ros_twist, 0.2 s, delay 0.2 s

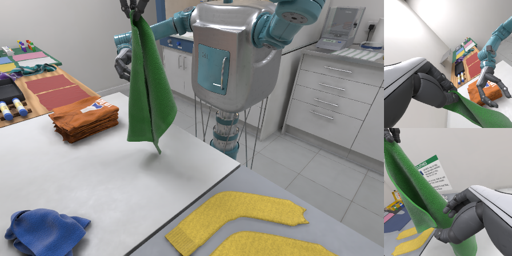R 489 33 1117, -27 88 -39, 95 30 1, 37, tips 15 20 124, 21 72 125, 4 73 125. L 529 124 1311, 11 -36 -92, -28 88 -38, 0, tips 16 -36 125, 22 -50 126, 4 -48 125. Base. Camera 795 713 1364, -51 -67 -54, -79 61 0

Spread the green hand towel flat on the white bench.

right_twist: {linear: {x: -0.015, y: 0.090, z: -0.026}, angular: {x: 0.03, y: -0.01, z: -0.04}}
right_gripper: {position: 0.031}
right_thumb: {thumb_x: 0.001, thumb_y: -0.005, thumb_z: 0.000}
right_index: {index_x: 0.000, index_y: 0.011, index_z: 0.000}
right_middle: {middle_x: 0.000, middle_y: -0.006, middle_z: -0.001}
left_twist: {linear: {x: 0.000, y: 0.000, z: 0.000}, angular: {x: 0.00, y: 0.00, z: 0.00}}
left_gripper: {position: 0.000}
left_thumb: {thumb_x: 0.000, thumb_y: 0.000, thumb_z: 0.000}
left_index: {index_x: 0.000, index_y: 0.000, index_z: 0.000}
left_middle: {middle_x: 0.000, middle_y: 0.000, middle_z: 0.000}
cmd_vel: {linear: {x: 0.000, y: 0.000}, angular: {z: 0.00}}
